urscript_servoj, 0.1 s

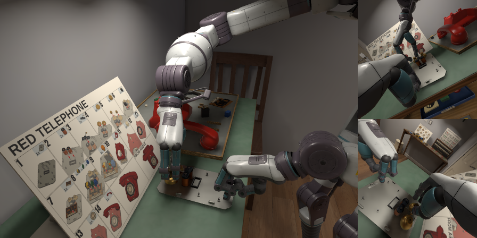R joints 80 37 -83 88 78 -42 -13, 739 -28 60, 2 4 -100, 48 87 4, 19, tips 21 38 154, 34 78 154, 9 78 155. L joints 33 40 -40 114 32 -45 12, 620 83 23, 21 -17 -96, -77 58 -27, 0, tips 30 -54 100, 25 -63 155, 8 -54 93. Torso joints 523. Base. Camera 924 523 503, -31 -84 -44, -94 34 1
servoj([1.4016, 0.6413, -1.4455, 1.5432, 1.3537, -0.7313, -0.2310]) # right
rq_move(214) # right
set_thumb([0.021, 0.038, 0.154]) # right
set_index([0.034, 0.078, 0.154]) # right
set_middle([0.009, 0.078, 0.155]) # right
servoj([0.5710, 0.7003, -0.6957, 1.9834, 0.5591, -0.7903, 0.2120]) # left
rq_move(255) # left
set_thumb([0.030, -0.054, 0.100]) # left
set_index([0.025, -0.063, 0.155]) # left
set_middle([0.008, -0.054, 0.093]) # left
set_torso([0.523])
set_base([0.000, 0.000, 0.0000])

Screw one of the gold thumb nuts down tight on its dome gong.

servoj([1.3983, 0.6051, -1.4082, 1.4427, 1.6080, -0.8234, -0.6386]) # right
set_thumb([0.021, 0.039, 0.154]) # right
set_middle([0.009, 0.078, 0.154]) # right
servoj([0.5721, 0.6973, -0.7010, 1.9732, 0.5578, -0.7932, 0.2084]) # left
set_thumb([0.030, -0.055, 0.100]) # left
set_index([0.024, -0.066, 0.155]) # left
set_base([0.000, 0.000, -0.0001])
